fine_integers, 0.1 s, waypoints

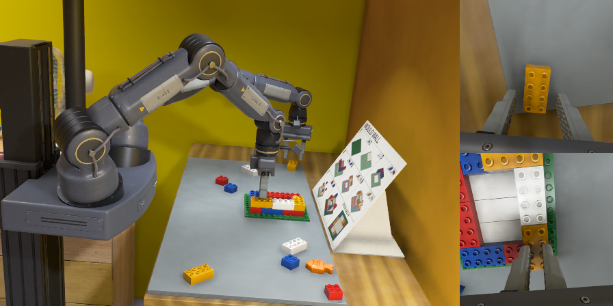R 490 111 81, 0 0 -100, 7 -100 0, 13. L 595 545 61, 0 0 -100, -99 16 0, 48. Base. Camera 475 -1299 666, -6 95 -32, 99 9 7
49019,11121,8111,31355,1115,38,1344,59490,54488,6087,-20391,23868,-8,4756,0,0,0

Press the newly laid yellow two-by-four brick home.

48999,11130,8037,31348,979,-35,1255,59498,54488,6125,-20525,23839,-54,4756,16,-11,-1
